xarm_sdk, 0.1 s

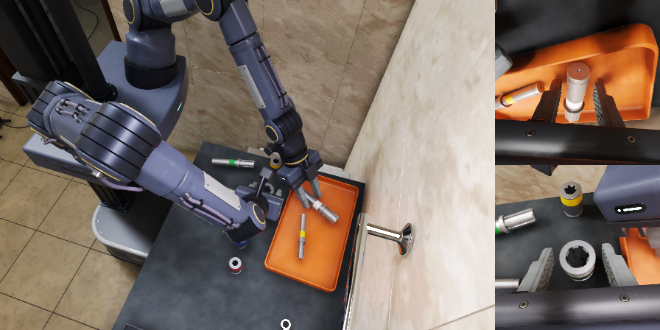R 497 -116 37, 3 75 -67, 100 -4 0, 56. L 614 -94 23, 48 -28 -83, 49 87 -1, 37. Camera 587 -566 844, -17 53 -83, 95 31 0
right.set_servo_cartesian([497.4, -116.2, 36.6, -179.8, -48.3, 87.4])
right.set_gripper_position(434)
left.set_servo_cartesian([613.6, -93.7, 22.7, -179.6, 33.8, 151.0])
left.set_gripper_position(285)

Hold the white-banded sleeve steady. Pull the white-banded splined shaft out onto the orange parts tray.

right.set_servo_cartesian([497.4, -116.3, 36.5, -179.7, -48.3, 87.3])
left.set_servo_cartesian([613.6, -93.4, 22.6, -179.6, 33.8, 151.0])
left.set_gripper_position(319)
